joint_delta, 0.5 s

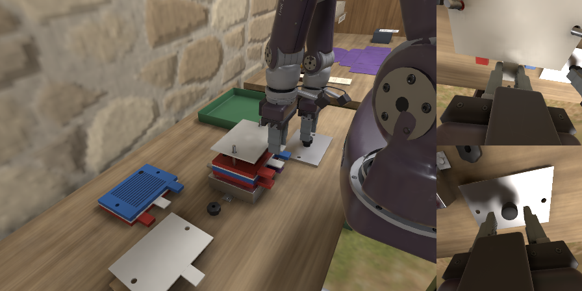R joints 16 27 46 112 1 -4 -17, 295 -257 878, -1 0 -100, 1 -100 0, 50. L joints -44 23 38 98 0 21 44, 313 -52 946, 0 0 -100, 1 -100 0, 25. Torso joints 796. Base. Camera 109 478 1324, 49 -67 -56, -83 -55 -6

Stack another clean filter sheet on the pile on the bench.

R500500500499499501501500 L613432453522504594382495 B500500500
